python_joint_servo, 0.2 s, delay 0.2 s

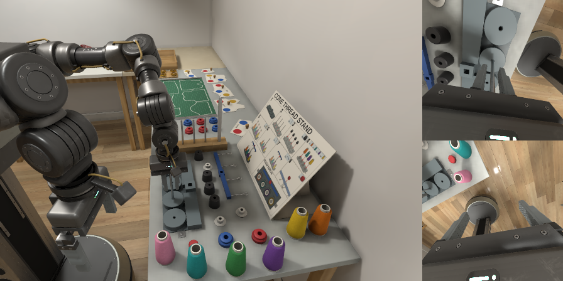R joints 125 39 -114 115 -78 24 163, 474 -280 267, 0 0 -100, 0 -100 0, 110. L joints 98 0 -114 80 -68 12 -86, 541 29 83, -1 0 -100, -97 -22 1, 25. Torso joints 705. Base. Camera 694 -550 675, -3 82 -57, 100 4 1
right.servo_j([2.178, 0.676, -1.982, 2.011, -1.361, 0.415, 2.852])
right.gripper.move(0.110)
left.servo_j([1.704, -0.004, -1.989, 1.400, -1.182, 0.206, -1.502])
left.gripper.move(0.025)
torso.move(0.705)
base.move(0.000, 0.000, 0.000)

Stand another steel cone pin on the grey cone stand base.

right.servo_j([2.178, 0.677, -1.982, 2.015, -1.360, 0.413, 2.855])
left.servo_j([1.761, 0.006, -1.957, 1.428, -1.219, 0.247, -1.489])
